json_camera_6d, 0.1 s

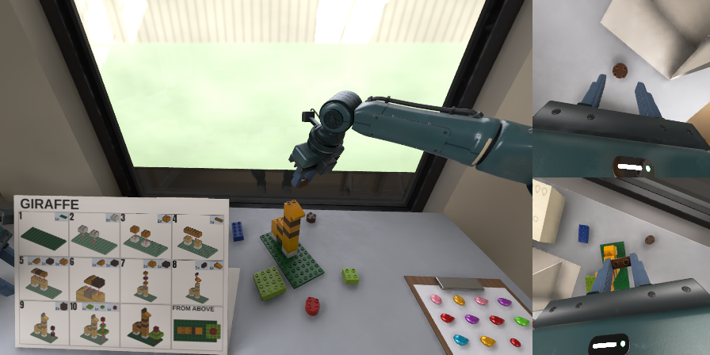R 92 5 553, -21 59 78, 85 -29 44, 30. L -554 222 479, 19 80 57, 37 48 -79, 51. Base. Camera 1253, 0 -86 -52
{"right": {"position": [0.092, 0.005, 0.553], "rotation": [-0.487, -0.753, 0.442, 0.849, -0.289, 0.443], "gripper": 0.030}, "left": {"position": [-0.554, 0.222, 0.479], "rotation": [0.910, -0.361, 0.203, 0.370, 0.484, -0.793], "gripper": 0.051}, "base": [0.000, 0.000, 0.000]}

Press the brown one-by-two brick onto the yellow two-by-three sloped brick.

{"right": {"position": [0.069, 0.011, 0.514], "rotation": [-0.435, -0.768, 0.470, 0.880, -0.251, 0.404], "gripper": 0.000}, "left": {"position": [-0.554, 0.222, 0.479], "rotation": [0.910, -0.361, 0.204, 0.370, 0.484, -0.793], "gripper": 0.051}, "base": [0.000, 0.000, 0.000]}
